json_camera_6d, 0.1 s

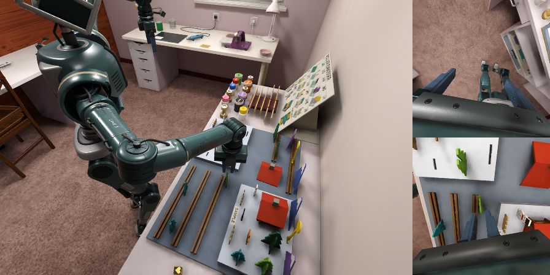R 84 121 768, -1 70 72, 100 7 -6, 19. L -282 -477 1038, 0 70 71, 41 65 -64, 110. Base. Camera 1601, 0 -71 -71
{"right": {"position": [0.084, 0.121, 0.768], "rotation": [0.092, -0.712, 0.696, 0.996, 0.071, -0.059], "gripper": 0.019}, "left": {"position": [-0.282, -0.477, 1.038], "rotation": [0.914, -0.286, 0.287, 0.406, 0.649, -0.644], "gripper": 0.110}, "base": [0.000, 0.000, 0.000]}

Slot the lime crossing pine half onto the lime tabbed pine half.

{"right": {"position": [0.084, 0.123, 0.771], "rotation": [0.092, -0.712, 0.696, 0.996, 0.071, -0.059], "gripper": 0.019}, "left": {"position": [-0.282, -0.477, 1.038], "rotation": [0.914, -0.286, 0.288, 0.406, 0.649, -0.644], "gripper": 0.110}, "base": [0.000, 0.000, 0.000]}
